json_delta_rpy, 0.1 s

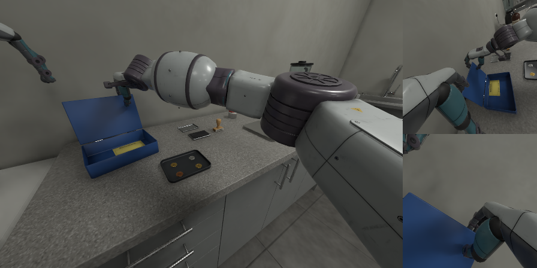R 788 524 1123, 33 48 -81, 46 67 59, 37, tips 21 29 154, 30 87 155, 6 87 155. L 507 583 1228, 0 0 -100, -100 0 0, 119, tips 21 14 152, 30 -130 154, 6 -130 154. Head 14 27. Camera 268 23 1256, 86 22 -45, 25 -97 0

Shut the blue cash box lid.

{"right": {"position": {"x": -6.5, "y": -9.5, "z": -0.2}, "grip": 0.32}, "left": {"position": {"x": 0.0, "y": -0.1, "z": 0.0}}}
